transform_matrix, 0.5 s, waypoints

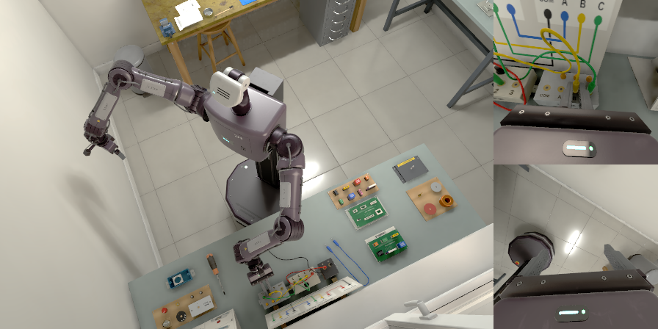R 403 -592 211, 0 0 -100, 0 -100 0, 110. L 550 401 56, 44 72 -53, 85 -52 0, 11. Base. Camera 585 482 1729, -28 -28 -92, -54 84 -9
right matrix: 1.000 0.000 -0.002 0.403 0.000 -1.000 0.003 -0.592 -0.002 -0.003 -1.000 0.211; gripper: 0.110
left matrix: 0.277 0.853 0.443 0.550 0.452 -0.522 0.723 0.401 0.848 0.000 -0.530 0.056; gripper: 0.011
base: 0.000 0.000 0.000

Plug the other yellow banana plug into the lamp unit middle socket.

right matrix: 1.000 0.000 -0.001 0.403 0.000 -1.000 0.002 -0.591 -0.001 -0.002 -1.000 0.211
left matrix: 0.278 0.853 0.442 0.550 0.453 -0.522 0.723 0.401 0.847 0.000 -0.531 0.058; gripper: 0.022
